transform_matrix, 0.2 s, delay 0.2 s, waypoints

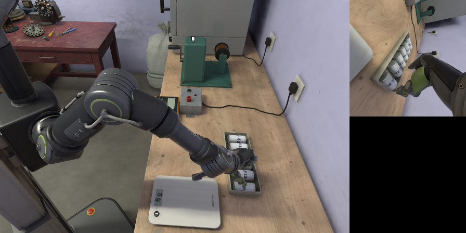R 488 -478 81, 32 -49 -81, 84 55 0, 45, tips 16 8 113, 17 89 112, 7 50 71, -12 46 64, -26 44 58. Camera 35 -656 718, 48 56 -67, 75 -66 0
matrix: -0.445 0.835 0.323 0.488 0.678 0.550 -0.488 -0.478 -0.585 0.002 -0.811 0.081; gripper: 0.045; thumb: 0.016 0.008 0.113; index: 0.017 0.089 0.112; middle: 0.007 0.050 0.071; ring: -0.012 0.046 0.064; little: -0.026 0.044 0.058

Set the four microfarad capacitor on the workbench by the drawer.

matrix: -0.110 0.983 0.146 0.530 0.899 0.161 -0.407 -0.441 -0.423 0.087 -0.902 0.079; gripper: 0.047; thumb: 0.016 0.006 0.113; index: 0.017 0.093 0.111; ring: -0.012 0.046 0.063
